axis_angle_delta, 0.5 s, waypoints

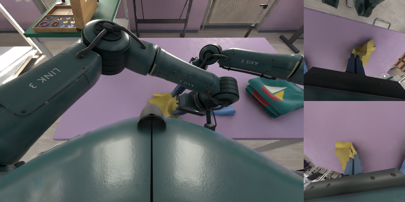R 420 -103 863, -15 44 -89, 0 -90 -44, 3. L 328 -99 863, 15 43 -89, 0 90 44, 3. Base. Head 0 57. Camera 99 0 1309, 54 0 -84, 0 -100 0

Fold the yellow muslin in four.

right position: 0.0 -1.4 -2.1; rotation: 0.56 -0.02 -0.83 0.1; gripper: 0.3
left position: 0.0 -1.3 -2.2; rotation: -0.23 -0.90 -0.37 0.2; gripper: 0.2
base: 0.0 0.0 0.0
